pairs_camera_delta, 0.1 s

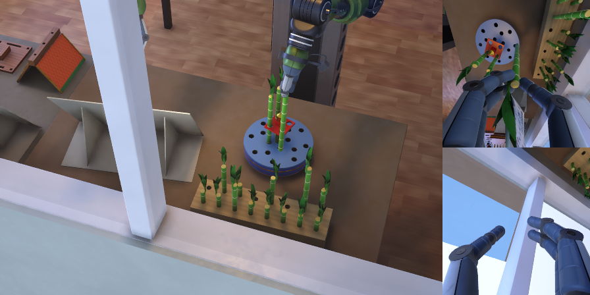R -239 -231 1587, -13 98 18, 94 7 35, 34, tips 0 -26 146, 12 25 147, -12 25 147. L 171 -153 1729, -12 61 79, -31 73 -61, 5, tips 0 12 146, 12 -11 147, -12 -9 147. Base. Camera 1602, -2 -65 -76

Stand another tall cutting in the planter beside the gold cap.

R: position x=+0 y=+0 z=+0 grip=+1 thumb thumb_x=+0 thumb_y=+0 thumb_z=+0 index index_x=+0 index_y=+0 index_z=+0 middle middle_x=+0 middle_y=+0 middle_z=+0 | L: position x=+1 y=-40 z=+18 rotation rx=+0.6 ry=+4.3 rz=+4.9 grip=-5 thumb thumb_x=+0 thumb_y=-2 thumb_z=-1 index index_x=+0 index_y=+3 index_z=-1 middle middle_x=+0 middle_y=+1 middle_z=-1 | base forward=+0 left=+0 turn_left=+0.0
